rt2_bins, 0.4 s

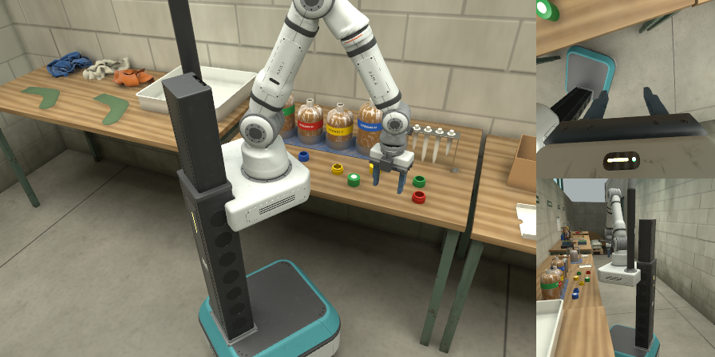R 311 -284 195, 0 0 -100, 40 -92 0, 64. Base. Camera -424 -978 966, 36 72 -60, 87 -49 -8

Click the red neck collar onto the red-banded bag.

0 195 144 92 127 128 142 107 128 128 128
